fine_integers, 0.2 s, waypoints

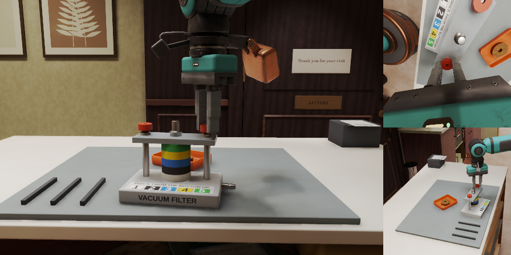R 693 -76 140, 0 0 -100, 100 3 0, 24. Base. Camera 219 211 231, 87 -47 -17, -47 -88 0
69338,-7567,13999,21903,22518,-79,2397,0,0,0

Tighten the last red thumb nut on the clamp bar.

69345,-7579,14001,22011,22423,-93,3797,8,4,0
